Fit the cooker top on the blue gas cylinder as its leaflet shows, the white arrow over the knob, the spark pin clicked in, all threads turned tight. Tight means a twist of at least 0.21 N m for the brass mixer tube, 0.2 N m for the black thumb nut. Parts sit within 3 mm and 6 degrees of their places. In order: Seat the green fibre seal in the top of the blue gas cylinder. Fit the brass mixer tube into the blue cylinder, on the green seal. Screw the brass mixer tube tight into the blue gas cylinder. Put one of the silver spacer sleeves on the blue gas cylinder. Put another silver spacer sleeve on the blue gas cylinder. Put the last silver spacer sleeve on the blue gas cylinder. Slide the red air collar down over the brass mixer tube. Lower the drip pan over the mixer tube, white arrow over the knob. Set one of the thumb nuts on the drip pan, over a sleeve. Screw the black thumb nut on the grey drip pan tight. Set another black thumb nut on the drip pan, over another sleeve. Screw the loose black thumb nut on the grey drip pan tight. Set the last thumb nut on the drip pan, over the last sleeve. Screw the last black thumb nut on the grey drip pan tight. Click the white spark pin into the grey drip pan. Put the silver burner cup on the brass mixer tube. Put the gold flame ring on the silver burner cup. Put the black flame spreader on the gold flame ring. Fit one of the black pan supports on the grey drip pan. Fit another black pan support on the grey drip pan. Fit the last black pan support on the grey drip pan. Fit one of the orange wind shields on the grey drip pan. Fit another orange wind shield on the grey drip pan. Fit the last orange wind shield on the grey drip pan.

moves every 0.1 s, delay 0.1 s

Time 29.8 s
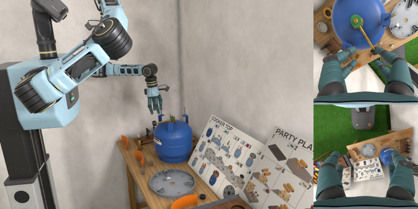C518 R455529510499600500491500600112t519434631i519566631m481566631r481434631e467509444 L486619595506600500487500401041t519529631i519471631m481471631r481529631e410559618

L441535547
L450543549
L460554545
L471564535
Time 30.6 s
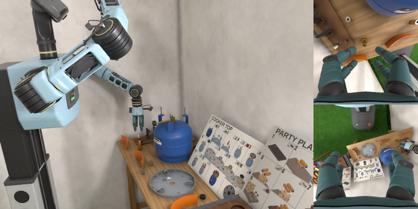C518 R455529511499600500491500600112t519434631i519566631m481566631r481434631e468509444 L464652616499600500497500400041t519529631i519471631m481471631r481529631e400553620

L497530500
L499517499
hold
hold
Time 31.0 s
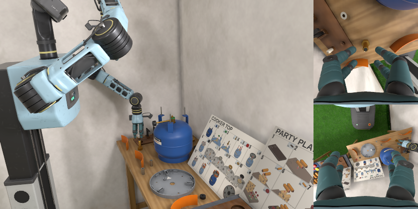C518 R455529511499600500491500600112t519434631i519566631m481566631r481434631e468509444 L463662617500600500497500400041t519529631i519471631m481471631r481529631e402561619

hold
hold
L499499499
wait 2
L499503499500491500500t500495500i500505500m500505500r500495500
L499508499500482500500
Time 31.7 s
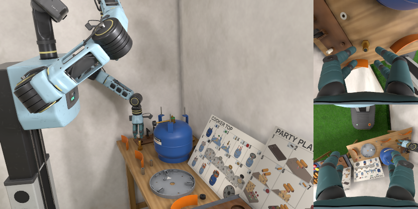C518 R455529511499600500491500600112t519434631i519566631m481566631r481434631e468509444 L463663617500600500499500400040t519528631i519472631m481472631r481528631e402561619

L499514499500473500500i500505500m500505500r500495500
L499518500500468500500t500496499i500505499m500505499r500494499
L499521499500468500500t500491498i500513497m500512497r500487497
L499523500500471500500t500499500i500501500m500501500r500499500
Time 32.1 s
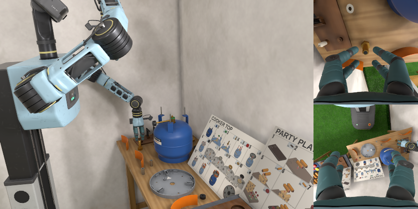C518 R455529511499600500491500600112t519434631i519566631m481566631r481434631e468509444 L463668617500600500531500405026t519521631i519479630m481479630r481520630e403565617

L500524499500480500500t500502501m500498501r500503501e508516493
L500525499
L500524499t500502500
L499524499
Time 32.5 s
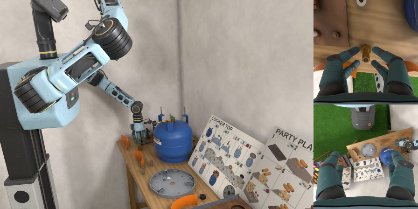C518 R455529511499600500491500600112t519434631i519566631m481566631r481434631e468509444 L463676617499600499547500412028t519522631i519478631m481478631r481522631e405570616

L499520499i500499500
L499516499
L499510499
L499506499
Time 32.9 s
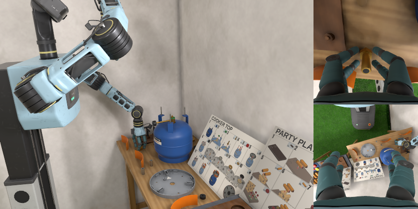C518 R455529511499600500491500600112t519434631i519566631m481566631r481434631e468509444 L463682617499600499547500412029t519523631i519477631m481477631r481523631e407575613

L499503499
hold
hold
hold
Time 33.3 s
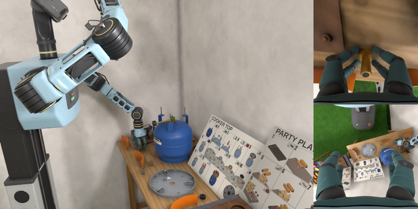C518 R455529511499600500491500600112t519434631i519566631m481566631r481434631e468509444 L463684617500600500547500412030t519523631i519477631m481477631r481523631e408576612

Lt500495500i500505500m500505500r500494500
hold
Lt500495500m500505500r500494500
Lt500495500i500505500m500505500r500494500
Lt500495500i500505500m500505500r500494500
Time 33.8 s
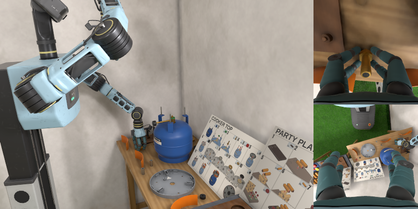C518 R455529511499600500491500600112t519434631i519566631m481566631r481434631e468509444 L463684617500600500547500412020t519518631i519482631m481482631r481517631e408576612

Lt500495500i500505500m500505500r500494500
Lt500495500i500505500m500505500r500494500
Lt500495500i500502500m500505500r500497500
Lt500501500i500499500m500503500r500500499
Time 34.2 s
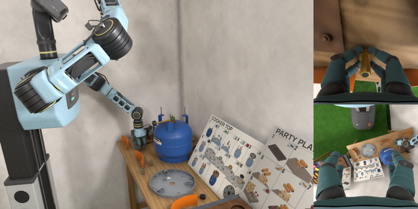C518 R455529511499600500491500600112t519434631i519566631m481566631r481434631e468509444 L463684617500600500547500412010t519512631i519486631m481487631r481512632e408576612

Lt500493497i500512495m500512495r500487494
Lt500486493i500525488m500523488r500475487
Lt500482491i500528485m500526485r500472484
L499498499t500487493i500521489m500520489r500479488
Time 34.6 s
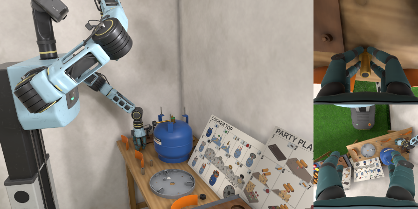C518 R455529511499600500491500600112t519434631i519566631m481566631r481434631e468509444 L463684617500600500547500412006t519510630i519488631m481492630r481507630e408576612

L499495499i500521489m500515492r500485492
L499489499t498487494i500522489
L499480499i500523488m500516491
L499470499t498486494m500517491r500484492
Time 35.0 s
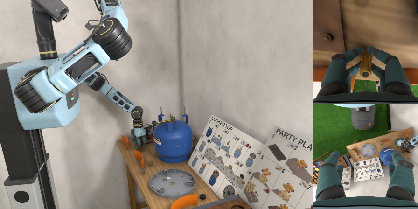C518 R455529511499600500491500600112t519434631i519566631m481566631r481434631e468509444 L463681617500600500547500412006t520510630i519488630m481493629r481505629e407574613

L499456499t499485492i500525486m500518489r500483490
L500443498t499482491i500527484m500521488r500480488
L502431496t499481490i500529482m500523486r500478486
L504424492
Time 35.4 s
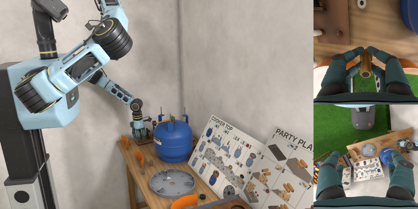C518 R455529511499600500491500600112t519434631i519566631m481566631r481434631e468509444 L463665616500600500547500412005t520510630i519489630m481493629r481505629e402563618

L508421485t498482490
L512422477
L519429467
L527437458
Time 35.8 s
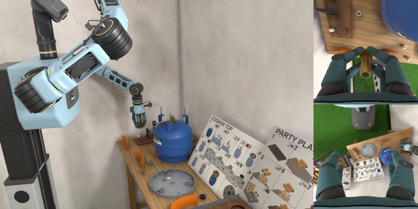C518 R455529511499600500491500600112t519434631i519566631m481566631r481434631e468509444 L466643612500600500547500412005t520509629i519489630m481493629r481505629e399553620

L536446452500496500500
L545452451500491500500
L554455458500486500500i501530482m501522486r501478487e549536484
L560456468500482500500
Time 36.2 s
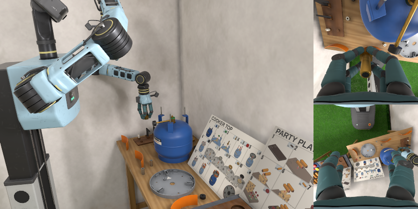C518 R455529511499600500491500600112t519434631i519566631m481566631r481434631e468509444 L479625597500600500552500415005t520509629i519489630m481493629r481505629e405556620

L564459479500480500500
L564465488500480500500i501530481m501522486r501479487
L558479494500484500500
L548494497500488499500
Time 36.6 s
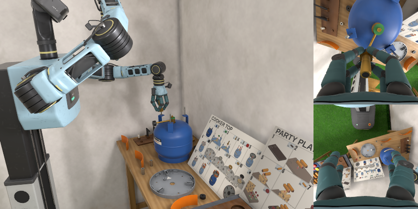C518 R455529511499600500491500600112t519434631i519566631m481566631r481434631e467509444 L500613592499600500569500428005t520509629i519489630m481493629r481505629e424565612

L532507498501492499500t498483491i501529482m501522487r501479488
L517514499501494499500i501528482m501520488r501479488
L506512500i501528482m501519488r501479488
Li501528482m501519488r501479488
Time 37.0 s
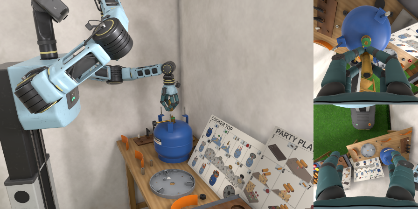C518 R455529511499600500491500600112t519434631i519566631m481566631r481434631e467509444 L511615592499600500576501436003t520509629i519489630m481495628r481505629e436568604

Li501528482m501519488r501479488
Li501528482m502519488r502479488
Li501528482m502519488r502479488
Li502528482m502519488r502479488
Li502529482m502519489r502479488
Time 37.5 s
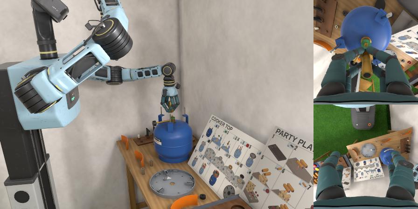C518 R455529511499600500491500600112t519434631i519566631m481566631r481434631e467509444 L511616592500600500577500436003t520509629i519490630m481495628r481505629e436568604

Li502529482m502519489r502479488
Li502529482m502519489r502479488
Li502529482m502519488r502480488
Lt497483491i502529482m502519488r502480488
Li502529482m502519488r502480488
Li502529482m502519488r502480488
Li502529482m502519489r502480488
L499497499i502529482m502519489r502480488
L499493499i502529482m502519489r502480488
L499493499500499499500i502529481m502519488r502480488
L499498498500497500500i502529481m502519488r502480488
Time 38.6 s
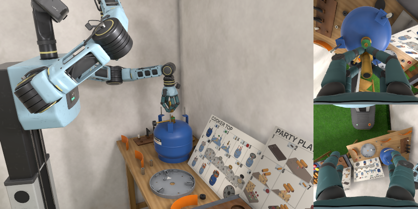C518 R455529511499600500491500600112t519434631i519566631m481566631r481434631e467509444 L511616592500600500577500436003t520509629i519490630m481495629r481505629e436568604

L499503498500496500500i502529481m502519488r502480488
Li502529481m503519488r503480488
L499502499i502529481m503519488r503480488
Li502529481m503519488r503480488
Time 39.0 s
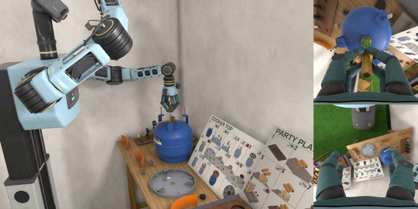C518 R455529511499600500491500600112t519434631i519566631m481566631r481434631e467509444 L511616592500600500579500438003t520509629i519490630m481495629r481505629e436568604

Li503529481m503519489r503480488
Li503529481m503519489r503480488
Li503529481m503519489r503480488
Li503529481m503519489r503480488
Li503529481m503519489r503480488
Li503529481m503519489r503480489
Li503529481m503519489r503480489
Li503529481m503519489r503480489
Li503529481m503519489r503480488
Li503529481m503519489r503480488
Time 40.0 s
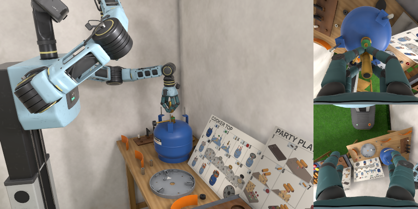C518 R455529511499600500491500600112t519434631i519566631m481566631r481434631e467509444 L511616592500600500579500439003t520509629i519490630m481495629r481505629e436568604

Li503529481m503519489r503480488
Li503529481m503519489r503480488
Li503529481m503519489r503480488
Li503529480m504519488r504480488
Li503530480m504519488r504480488
Li503529481m504519489r504480489
Li503529481m504518489r504480488
Li503529481m504518489r504480488
Lt497483491i503529481m504518489r504480488
Li503529481m504518489r504480489
Li504529481m504518489r504480489
Li504529481m504518489r504480489
Li504529480m504518489r504480488
Li504529480m504518489r504480488
Li504529480m504518489r504480488
Li504529480m504518489r504480488
Li504529480m504518489r504480488
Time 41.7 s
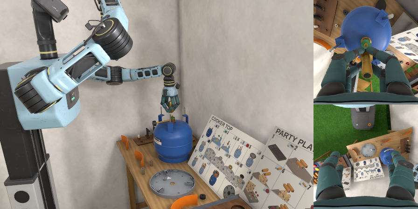C518 R455529511499600500491500600112t519434631i519566631m481566631r481434631e467509444 L511616592500600500579500439003t519509629i519490629m481495629r481505629e436568604

Li504529480m504518489r504480488
Li504529480m504518489r504480488
Li504529480m504518489r504480488
Li504529480m504518489r504480488
Li504529480m505518489r505480488
Lt496483490i504529480m505518489r505480488
Li504529480m505518489r505480488
Li504529480m505518489r505480488
Li504529480m505518489r505480488
L500500500t497482491i504529480m505518489r505480488
L501502501500500499500i504529480m505518489r505480488
L502505503i504529480m505518489r505480488
L502507504i504529480m505518489r505480488
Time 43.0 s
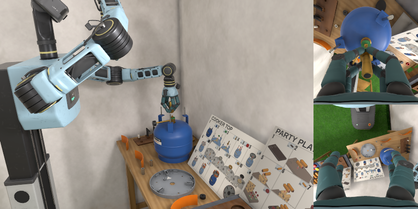C518 R455529511499600500491500600112t519434631i519566631m481566631r481434631e467509444 L512617592500600500579500439003t519509629i519490629m481495629r481505629e436569604

L503509505500500499500i504529480m505518489r505480488
L503511504500500498500i504529480m505518489r505480488
L502511503i504529480m505518489r505480488
L501510501i504529480m505518489r505481488
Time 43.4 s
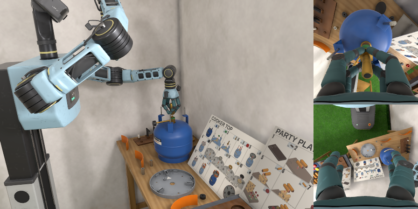C518 R455529511499600500491500600112t519434631i519566631m481566631r481434631e467509444 L513620594501600500579499439003t519509629i519490629m481495629r481505629e436569603

L499508500i504529480m505518489r505481488
L499507499i505529480m505518489r505481488
L499505499i505529480m505518489r505481488
Li505529480m505518489r505481488
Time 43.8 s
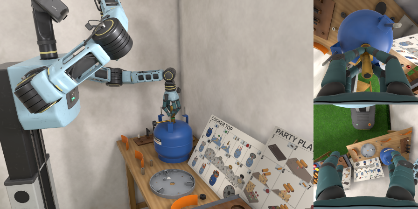C518 R455529511499600500491500600112t519434631i519566631m481566631r481434631e467509444 L513624594502600500579498439003t519509629i519490629m481495629r481505629e436571603

Li505530480m505518489r505481489
Li505530480m505518489r505481489
Li505530480m505518489r505481489
Li505530480m505518489r505481489
L499499499500504500500i505530480m505518489r505481489
L499500499500522500500i505530480m505518489r505481489
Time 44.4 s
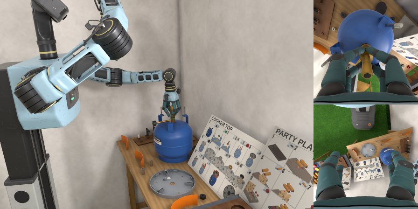C518 R455529511499600500491500600112t519434631i519566631m481566631r481434631e467509444 L513624594502600500579498439003t519509629i519490629m481495629r481505629e436571603

L499500499500544500500i505530480m505518489r505481489e502494501
L499500499500561500500i505530480m505518489r506481489
L499500499501568500500t499483491i500526484m500523484r500475483
L498499499501570500500
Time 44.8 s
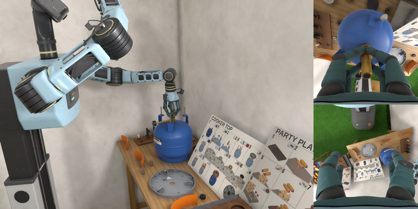C518 R455529511499600500491500600112t519434631i519566631m481566631r481434631e468509444 L514624595501600499542498409000t520507629i519491629m481495629r481505629e437569603

L498499499500571499500
L499499498500571500500
L498499498500571500500
L498499498500571500500e504494500
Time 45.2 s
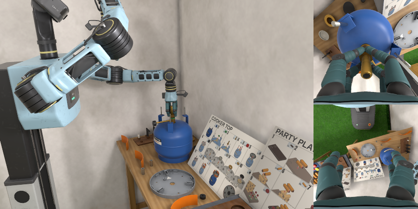C518 R455529511499600500491500600112t519434631i519566631m481566631r481434631e468509444 L514624595500600499464499407000t521506628i519490629m481496628r481504629e437568604

L498499498500572500500
L498499498500572500500
L498499498500571500500
L498499498500571500500
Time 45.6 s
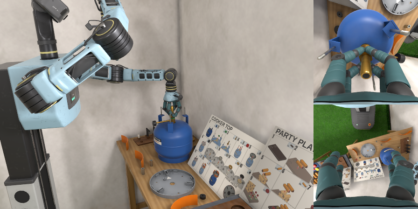C518 R455529511499600500491500600112t519434631i519566631m481566631r481434631e467509444 L514624595499600499407499462000t521505628i519490629m481496628r481504629e438566604

L498499498500571500500
L497499498500571500500e502494500
L497499498500571500500
L497499498500571500500
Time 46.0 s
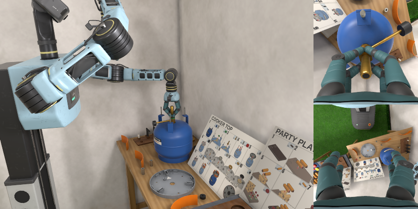C518 R455529511499600500491500600112t519434631i519566631m481566631r481434631e467509444 L514624595499600500405499531000t521505628i519490629m481496628r481504629e438565604

L497499498500571500500
L496499498500571500500
L496499498500571500500
L496499498500571500500
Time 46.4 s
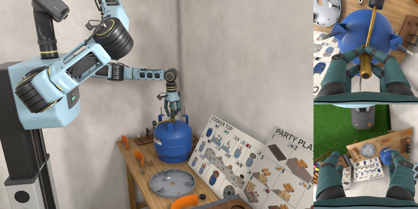C518 R456529511499600500491500600112t519434631i519566631m481566631r481434631e467509444 L514624595499600500466500594000t521505628i519490629m481496628r481504629e438564605

L496499499500571500500
L496499499500571500500e501495501
L496499499500571500500e501495501
L496499499500571500500e501495501
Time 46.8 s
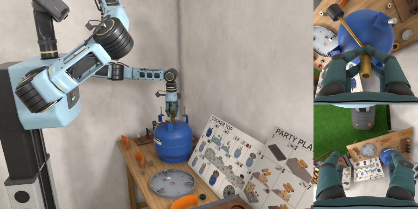C518 R456529510499600500491500600112t519434631i519566631m481566631r481434631e467509444 L514624594500600500535500594000t521505628i519490629m481496628r481504629e438563605

L496499500500571500500e501497500
L497499500500571500500e500496500
L497499500500568500500
L497499500500549499500
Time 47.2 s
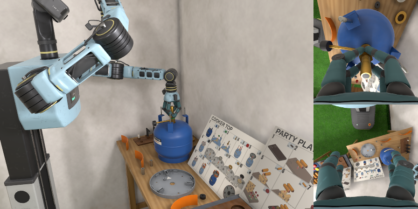C518 R455529510499600500491500600112t519434631i519566631m481566631r481434631e467509444 L514624594500600500595500530000t521505628i519490629m481496628r481504629e438561605

L497499500500527499500
hold
hold
hold
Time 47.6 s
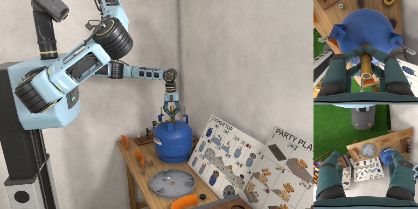C518 R455529510499600500491500600112t519434631i519566631m481566631r481434631e467509444 L514624594501600500600499497000t521505628i519490629m481496628r481504629e438561606

hold
Lt499488494i500524487m500519488r500478486
Lt499498499i500512495m500506496r500492495
Lt499509502i500496501m500491502r500508501
Lt498513503i500491502m500485503r500514502
Lt498514502i500489502m500483503r500514502
L499500500500496500500t498511502i500489502m500485503r500513502
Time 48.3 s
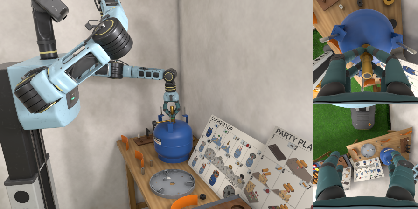C518 R455529510499600500491500600112t519434631i519566631m481566631r481434631e467509444 L513624594501600500600499497012t520515630i519486630m481488630r481513630e437561606

L500500499500477501500t498506501i500495501m500494501r500509501
L500499499500454501500t499500500i500499500m500499500r500503500
L499498499500436500500t500497500i500502500m500502500r500498500
L499498499501429500500
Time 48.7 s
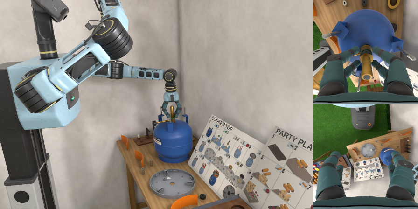C518 R455529511499600500491500600112t519434631i519566631m481566631r481434631e467509444 L513625595500600500596500526026t518522631i519479631m481479631r481523631e438562605

L499498499501427500500
L499499499500426500500
L499499499500426500500e502501498
L499499498500426500500
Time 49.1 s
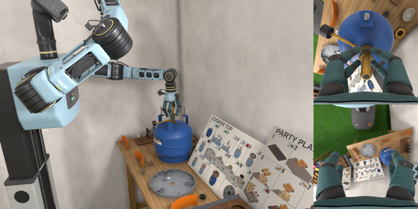C518 R455529511499600500491500600112t519434631i519566631m481566631r481434631e467509444 L513624595500600500546500589022t519519632i519481631m481481631r481520631e438563605

L499498498500426500500
L499498499500426500500
L499498499500426500500
L499499499500426500500
